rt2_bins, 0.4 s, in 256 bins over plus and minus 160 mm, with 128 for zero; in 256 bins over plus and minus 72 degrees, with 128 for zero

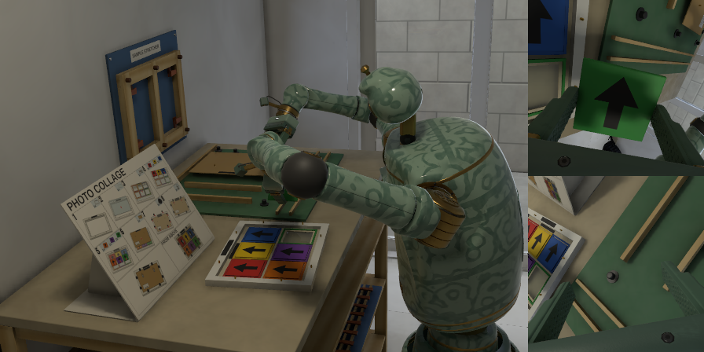R 516 -379 145, 46 59 -66, 57 -77 -29, 94. L 458 -94 146, -15 -70 -70, -14 -68 72, 79. Base. Camera 384 1579 791, 7 -94 -35, -100 -5 -6

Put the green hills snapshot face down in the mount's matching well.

0 146 44 100 92 163 89 37 110 148 99 185 116 129 86 128 128 128
